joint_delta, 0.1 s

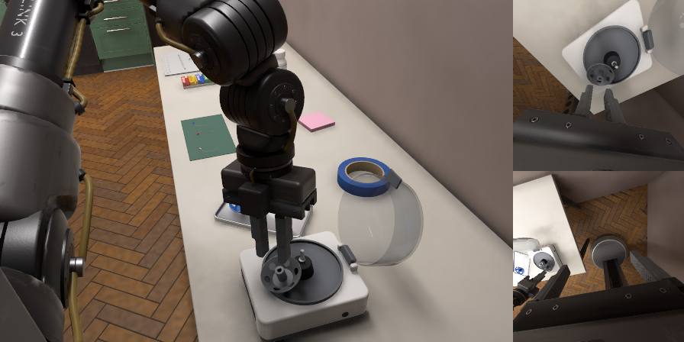R joints 157 -14 -133 79 -30 74 -161, 455 50 384, 0 0 -100, 0 -100 0, 110. L joints -14 121 12 141 -55 20 21, 318 387 131, -2 -17 -99, 72 -69 11, 22. Torso joints 670. Camera 221 25 526, 18 80 -58, 97 -25 -5

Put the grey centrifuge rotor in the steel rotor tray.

R500500501500500500501500 L464497503500511469488500
